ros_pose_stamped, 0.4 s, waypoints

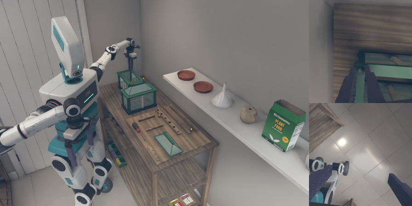R 320 -349 342, 0 0 -100, 0 -100 0, 128. L 34 853 173, -5 3 -100, 86 -51 -5, 18. Base. Camera 888 -999 1159, -26 79 -56, 95 32 0
right_pose: {position: {x: 0.3201, y: -0.3489, z: 0.3423}, orientation: {x: 1.000, y: 0.000, z: 0.000, w: 0.000}}
right_gripper: {position: 0.1280}
left_pose: {position: {x: 0.0336, y: 0.8533, z: 0.1731}, orientation: {x: -0.868, y: -0.495, z: 0.015, w: 0.023}}
left_gripper: {position: 0.0183}
base: {forward: 0.0000, left: 0.0000, turn_left: 0.000}

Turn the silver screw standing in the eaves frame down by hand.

right_pose: {position: {x: 0.3203, y: -0.3489, z: 0.3420}, orientation: {x: 1.000, y: 0.000, z: 0.000, w: 0.000}}
left_pose: {position: {x: 0.0343, y: 0.8528, z: 0.1729}, orientation: {x: -0.547, y: -0.837, z: -0.002, w: 0.029}}
